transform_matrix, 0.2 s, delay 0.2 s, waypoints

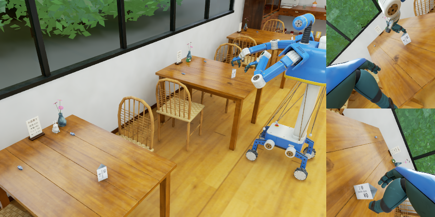R 694 -166 152, 0 -34 -94, 100 1 -1, 52, tips 15 13 125, 21 80 126, 4 80 126. L 432 95 224, 0 0 -100, -100 0 0, 96, tips 15 12 123, 21 -106 124, 4 -106 125. Base. Camera -334 2625 1235, 51 -70 -49, -81 -59 0
right matrix: -0.015 1.000 -0.002 0.694 0.942 0.014 -0.336 -0.166 -0.335 -0.007 -0.942 0.152; gripper: 0.052; thumb: 0.015 0.013 0.125; index: 0.021 0.080 0.126; middle: 0.004 0.080 0.126
left matrix: 0.000 -1.000 -0.002 0.432 -1.000 0.000 0.002 0.095 -0.002 0.002 -1.000 0.224; gripper: 0.096; thumb: 0.015 0.012 0.123; index: 0.021 -0.106 0.124; middle: 0.004 -0.106 0.125
base: 0.000 0.000 0.000

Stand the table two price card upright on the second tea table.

right matrix: -0.014 1.000 0.001 0.725 0.924 0.013 -0.383 -0.152 -0.383 -0.004 -0.924 0.139; middle: 0.004 0.081 0.125
left matrix: 0.000 -1.000 -0.001 0.432 -1.000 0.000 0.001 0.095 -0.001 0.001 -1.000 0.224
base: 0.000 0.000 -0.001
